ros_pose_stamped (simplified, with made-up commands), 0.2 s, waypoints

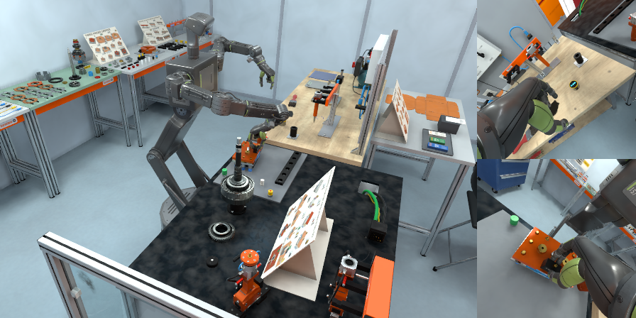R 467 -174 965, 0 -5 -100, -100 -4 0, 20, tips 15 29 124, 23 64 126, 7 64 125, -10 43 56, -22 42 51. L 317 398 1066, 0 0 -100, -99 17 0, 34, tips 15 -13 124, 15 -80 125, 6 -43 74, -10 -40 66, -21 -39 60. Base. Camera 940 -1587 1834, -31 78 -54, 92 39 3
right_pose: {position: {x: 0.4671, y: -0.1738, z: 0.9646}, orientation: {x: 0.720, y: -0.693, z: 0.020, w: 0.018}}
right_gripper: {position: 0.0198}
right_thumb: {thumb_x: 0.0152, thumb_y: 0.0293, thumb_z: 0.1242}
right_index: {index_x: 0.0234, index_y: 0.0640, index_z: 0.1256}
right_middle: {middle_x: 0.0065, middle_y: 0.0643, middle_z: 0.1251}
right_ring: {ring_x: -0.0099, ring_y: 0.0431, ring_z: 0.0558}
right_little: {little_x: -0.0218, little_y: 0.0420, little_z: 0.0505}
left_pose: {position: {x: 0.3166, y: 0.3977, z: 1.0664}, orientation: {x: 0.644, y: -0.765, z: 0.001, w: 0.002}}
left_gripper: {position: 0.0336}
left_thumb: {thumb_x: 0.0153, thumb_y: -0.0133, thumb_z: 0.1243}
left_index: {index_x: 0.0154, index_y: -0.0803, index_z: 0.1254}
left_middle: {middle_x: 0.0062, middle_y: -0.0434, middle_z: 0.0745}
left_ring: {ring_x: -0.0097, ring_y: -0.0402, ring_z: 0.0660}
left_little: {little_x: -0.0214, little_y: -0.0388, little_z: 0.0595}
base: {forward: 0.0000, left: 0.0000, turn_left: 0.000}

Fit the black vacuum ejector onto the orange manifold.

right_pose: {position: {x: 0.4671, y: -0.1746, z: 0.9652}, orientation: {x: 0.723, y: -0.690, z: 0.017, w: 0.018}}
right_gripper: {position: 0.0229}
right_thumb: {thumb_x: 0.0153, thumb_y: 0.0281, thumb_z: 0.1242}
right_index: {index_x: 0.0234, index_y: 0.0661, index_z: 0.1258}
right_middle: {middle_x: 0.0065, middle_y: 0.0660, middle_z: 0.1242}
right_ring: {ring_x: -0.0100, ring_y: 0.0433, ring_z: 0.0557}
right_little: {little_x: -0.0207, little_y: 0.0402, little_z: 0.0519}
left_pose: {position: {x: 0.3164, y: 0.3975, z: 1.0667}, orientation: {x: 0.643, y: -0.765, z: 0.005, w: 0.004}}
left_gripper: {position: 0.0330}
left_thumb: {thumb_x: 0.0158, thumb_y: -0.0135, thumb_z: 0.1243}
left_index: {index_x: 0.0160, index_y: -0.0798, index_z: 0.1248}
left_middle: {middle_x: 0.0062, middle_y: -0.0436, middle_z: 0.0748}
left_ring: {ring_x: -0.0098, ring_y: -0.0405, ring_z: 0.0661}
left_little: {little_x: -0.0211, little_y: -0.0388, little_z: 0.0584}
base: {forward: 0.0000, left: 0.0001, turn_left: 0.001}
